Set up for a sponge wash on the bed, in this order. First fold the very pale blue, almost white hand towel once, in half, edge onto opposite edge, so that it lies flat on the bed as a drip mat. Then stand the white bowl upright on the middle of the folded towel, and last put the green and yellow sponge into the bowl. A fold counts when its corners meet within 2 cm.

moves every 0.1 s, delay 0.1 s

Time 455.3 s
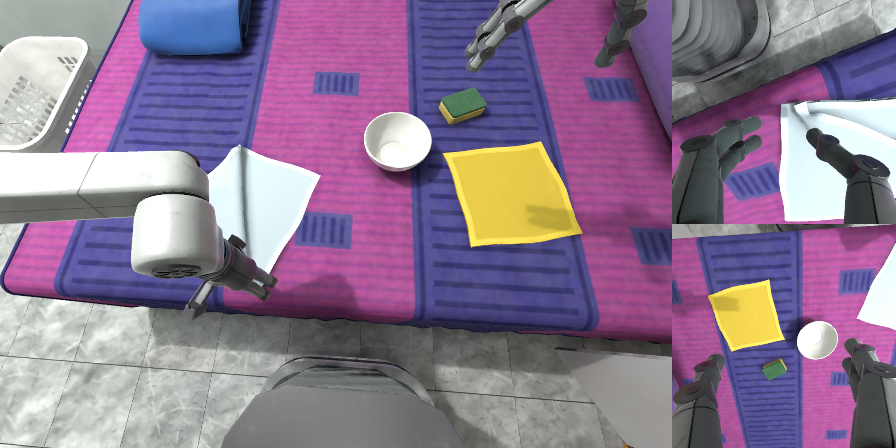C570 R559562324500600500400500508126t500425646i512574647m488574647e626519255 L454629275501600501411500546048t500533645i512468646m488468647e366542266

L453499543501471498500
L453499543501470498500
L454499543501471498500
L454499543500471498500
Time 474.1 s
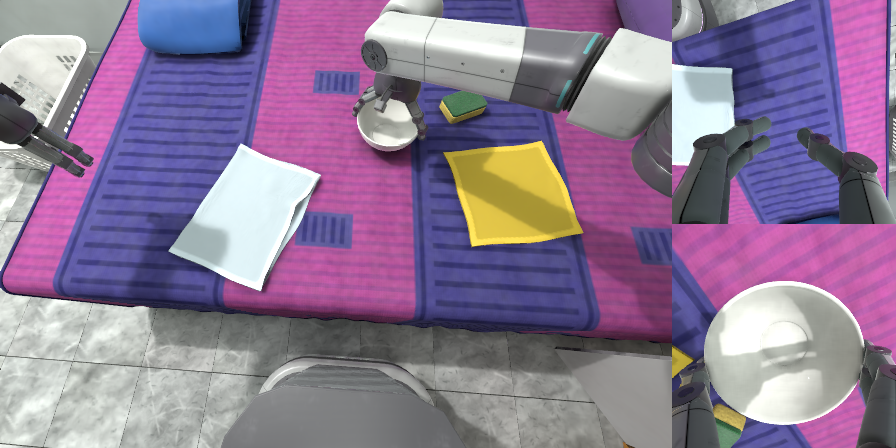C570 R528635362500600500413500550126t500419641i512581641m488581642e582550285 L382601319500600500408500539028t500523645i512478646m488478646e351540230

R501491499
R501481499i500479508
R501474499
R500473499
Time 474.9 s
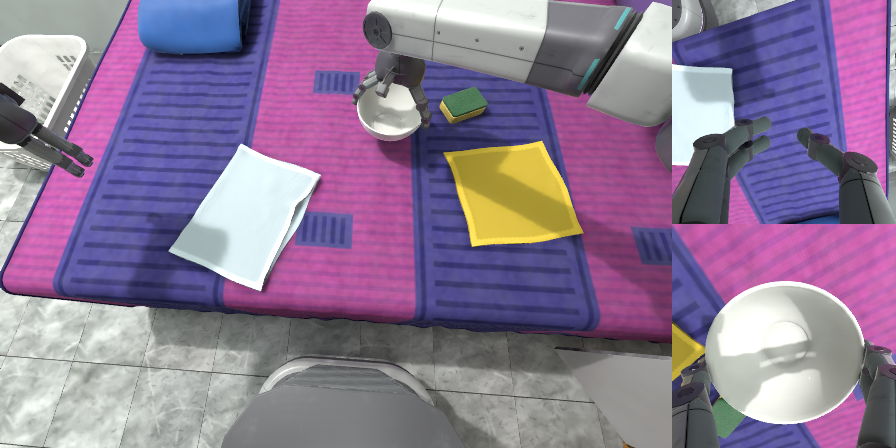C570 R528626362500600500413500550126t500419641i512582641m488581642e585546285 L382601319500600500408500539028t500523645i512478646m488478646e351540230

R488494491
R475491482e490496502
R462490475e486495503
R456489472e482496504
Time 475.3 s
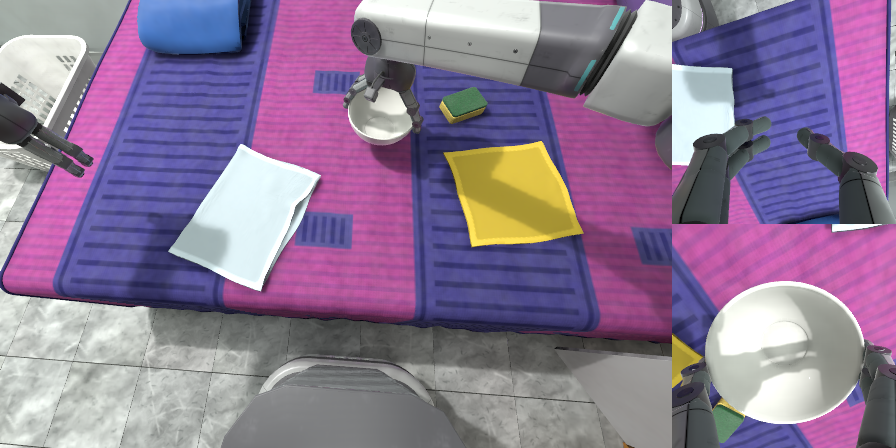C570 R521625357500600500413500550126t500419641i512582641m488581642e584545285 L382601319500600500408500539028t500523645i512478646m488478646e351540230

R453491470e479499504
R453492470e476499504
R453494469e474501503
R452496469e471503503
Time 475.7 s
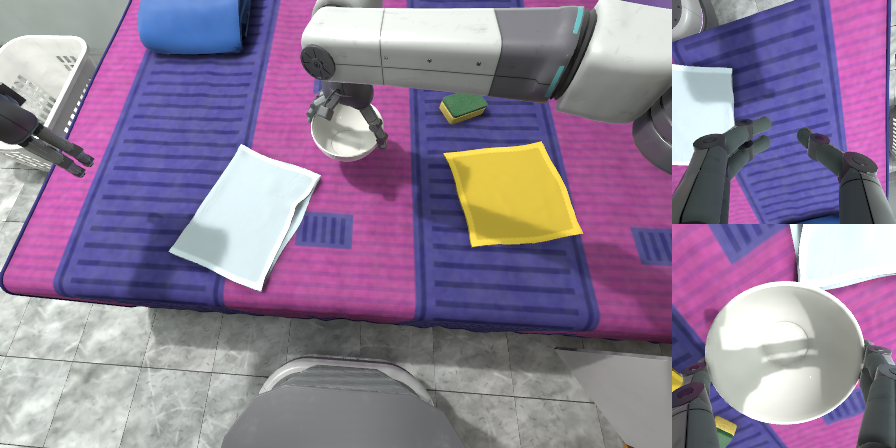C570 R501622346500600500413500550126t500419641i512582641m488581642e577543286 L382602319500600500408500539028t500523645i512478646m488478646e351540230

R452497469e468503503
R452498470e466504502
R452498470e464505500
R453498470t500524508i500478508e463505498
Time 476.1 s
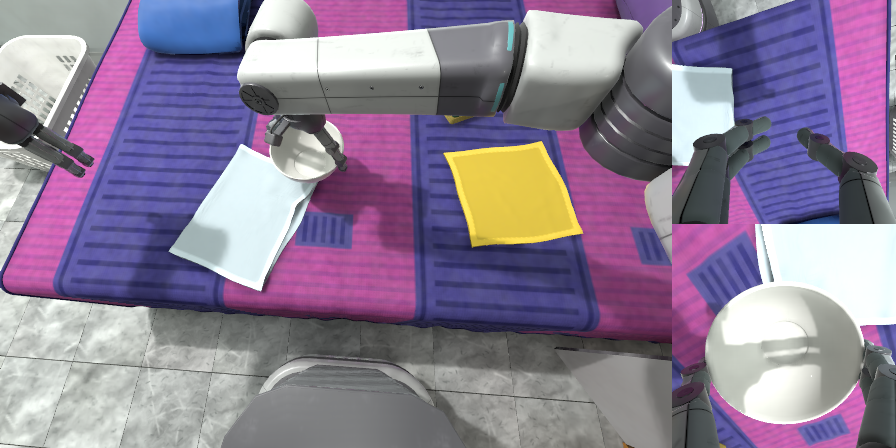C570 R480622334500600500413500550126t500419641i512582641m488581642e566543287 L383602319500600500408500539028t500523645i512478646m488478646e351540230

R452499469e461505496
R452499469e459506495
R454500471e459507493
R457501472e460508491
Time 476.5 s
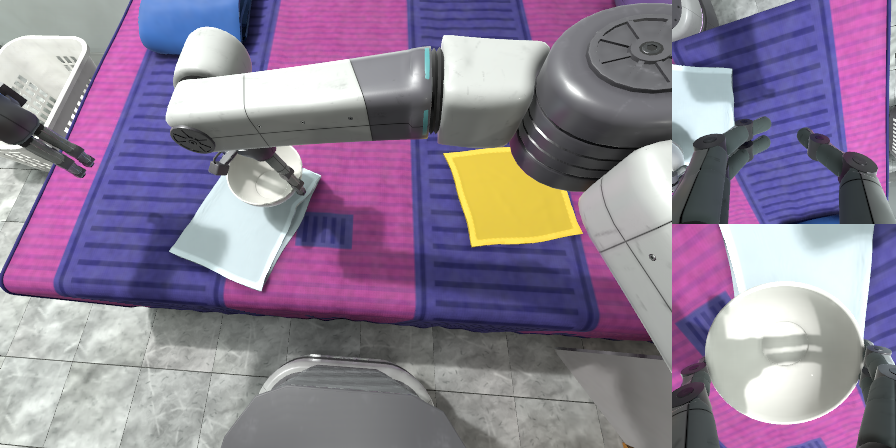C570 R460623322500600500413500550126t500419641i512582641m488581642e550544287 L383602319500600500408500539028t500523645i512478646m488478646e351540230

R466506477e466509490
R477511484
R489516491
R497517497
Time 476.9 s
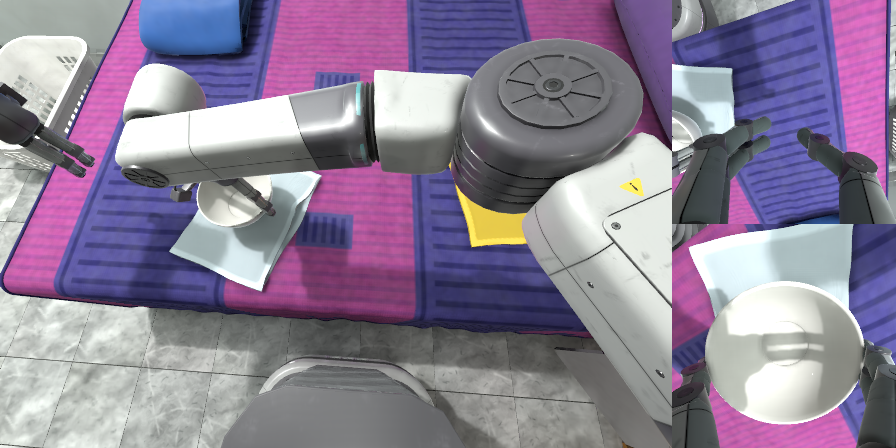C570 R446627314500600500413500550126t500419641i512582641m488581642e537547284 L383602320500600500408500539028t500523645i512478646m488478646e351540230

R501514500
R501509499
R501503499
hold
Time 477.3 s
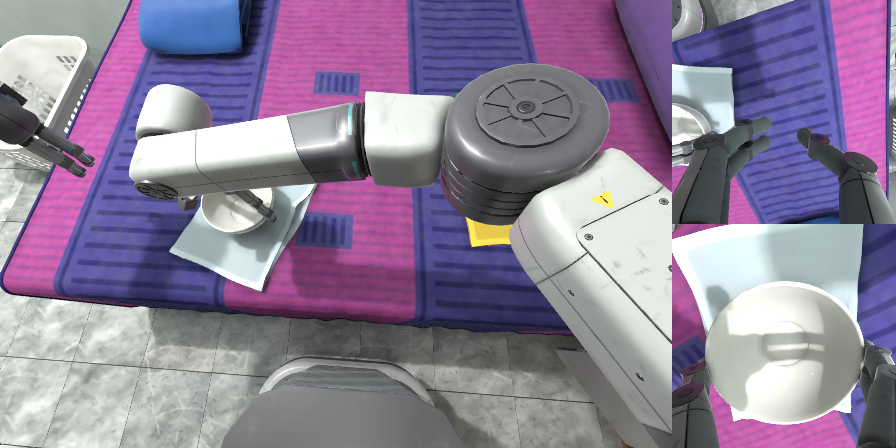C570 R446633314500600500413500550126t500419641i512582641m488581642e535551282 L383602319500600500408500539028t500523645i512478646m488478646e351540230

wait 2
R501499499t500511505i500489505m500490505
Rt500501500i500500501m500500501
Rt500499499i500501499m500501499
Rt500499499i500501499m500501499
Rt500498499i500501499m500501499
Rt500498498i500502498m500502498
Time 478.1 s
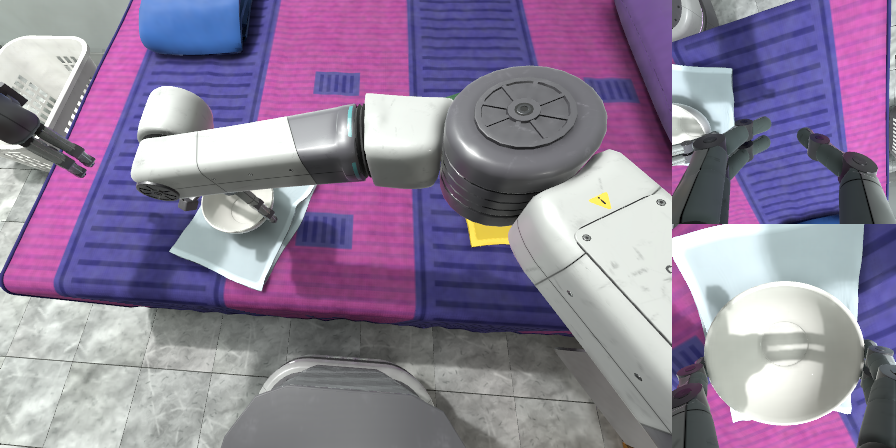C570 R446634314499600500413500550126t500417640i512584640m488584640e535551282 L383602320500600500408500539028t500523645i512478646m488478646e351540230

Rt500489492i500510493m500510493
Rt500490493i500510493m500510493
Rt500492495i500507496m500507496
Ri500502499
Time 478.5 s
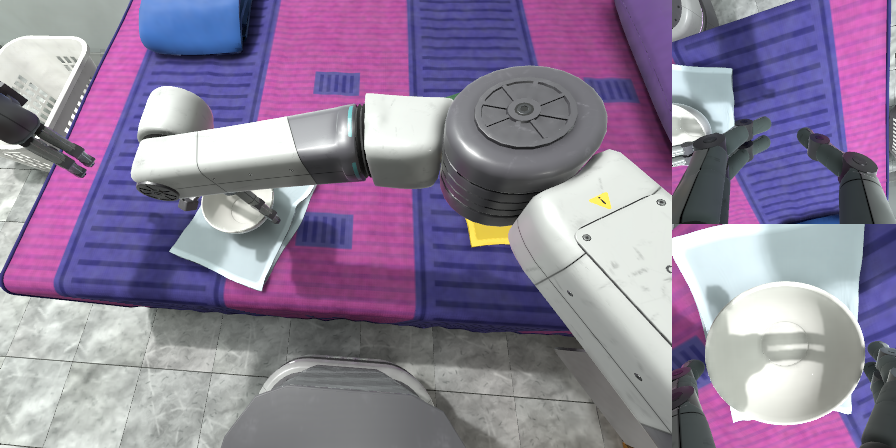C570 R446634314500600500413500550126t500407633i512592634m488592635e535551282 L383602320500600500408500539028t500523645i512478646m488478646e351540230

R501492499
R501482499
R501473499
R501470499e500485502
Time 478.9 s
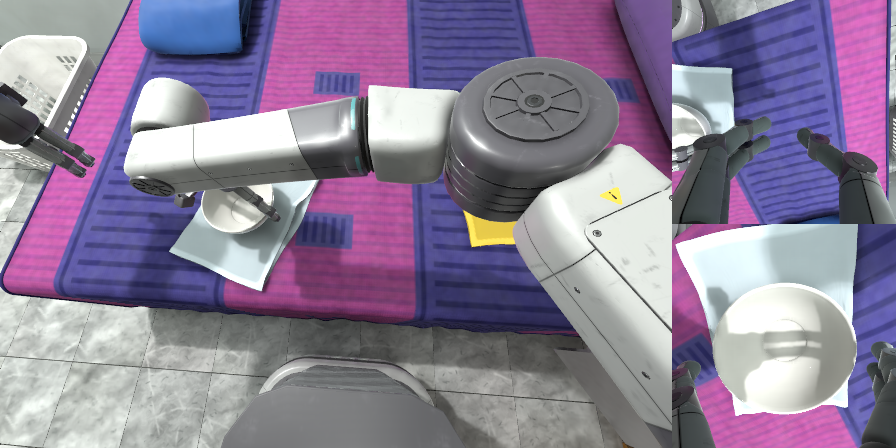C570 R446629314499600500413500550126t500406633i512593634m488593634e536550283 L383602320500600500408500539028t500523645i512478646m488478646e351540230

R501470499
R501473499
R501480499
R501489499
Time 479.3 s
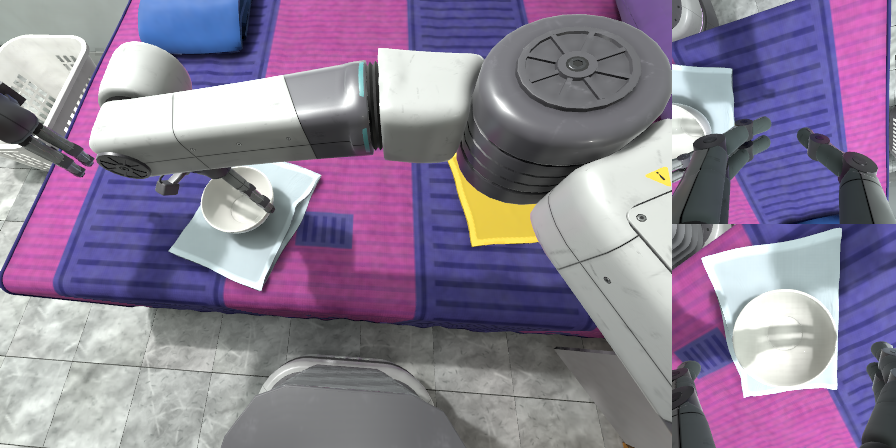C570 R446618313499600500413500550126t500406633i512593634m488593634e538543284 L383601319500600500408500539028t500523645i512478646m488478646e351540230

R501497499
hold
hold
hold
R513498505501502500500t500503502i500498501m500498500
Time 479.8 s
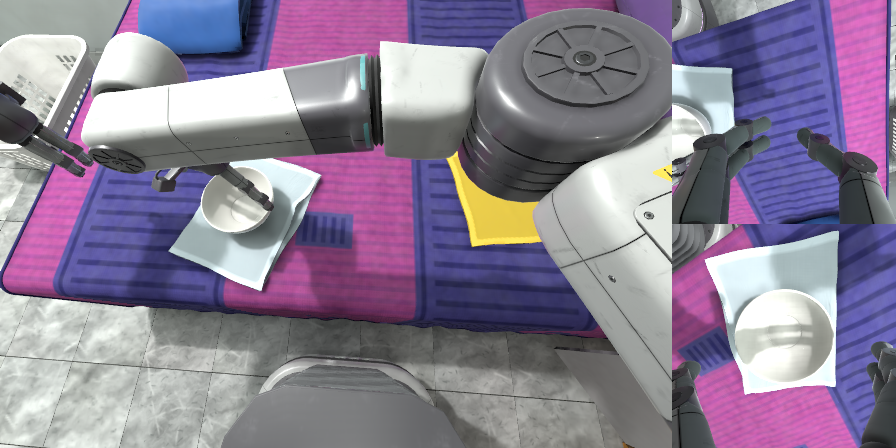C570 R446617314499600500413500550126t500406633i512593634m488593634e538543284 L383601319500600500408500539028t500523645i512478646m488478646e351540230

R527499513501504500500t500509507i500492506m500493505
R541499521501506500500t500512509i500488508m500489508e531498508
R548500524501507500500t500512508i500488508m500488508e537497508
R554499527501508500500t500513507i500487508m500487508e541497506
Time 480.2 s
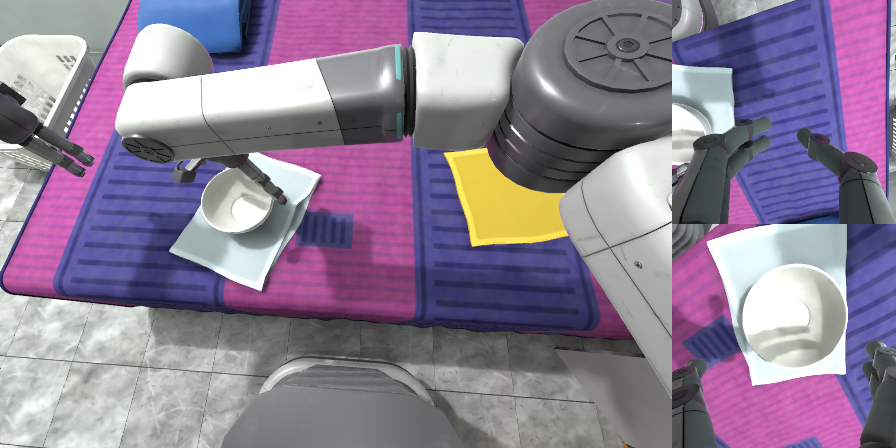C570 R456617318500600501416499554126t500412638i512588638m488588638e546542286 L383602319500600500408500539028t500523645i512478646m488478646e351540230

R554500527501509500500t500512505i500488506m500486506e540500504
R554499528501509500500i500488504m500488504e539499502
R556500528501509500500i500488502m500489502e538501500
R555500528501508500500t500503500i500488500m500489500e536501498
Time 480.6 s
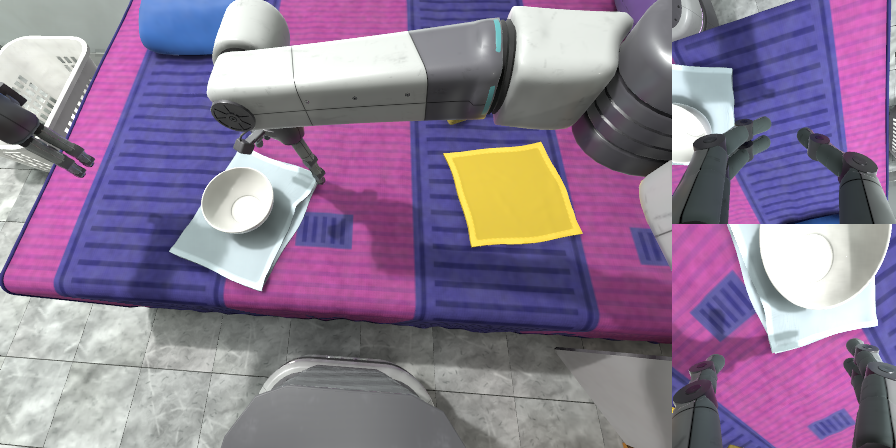C570 R478618330500600503424498564126t500427645i512573646m488573646e565540288 L383602319500600500408500539028t500523645i512478646m488478646e351540230

R555499528502508500500t500504500i500489500m500488500e533500496
R555500527502508500500t500506500i500489500m500488500e530502496
R555499528501509500500t500510500i500488500m500488500e528502495
R554500528501509500500t500510500i500489500m500489500e525503494
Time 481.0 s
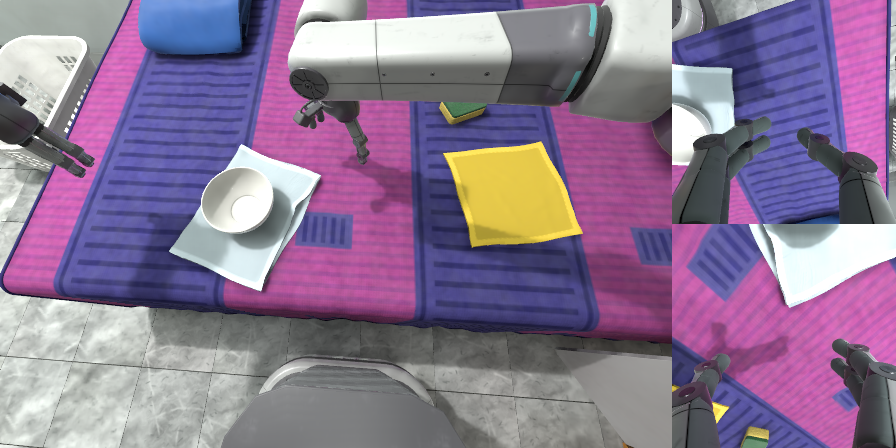C570 R501618342500600505432496573110t500432646i512559647m488559647e581540286 L383602320500600500408500539028t500523645i512478646m488478646e351540230

R555500529502509500500t500510500i500496500m500495500e523503494
R555499528502508500500t500509500i500496500m500496500e520503494
R554499527501508500500t500509500e517504494
R554499527501508501500t500500501m500497500e513504495
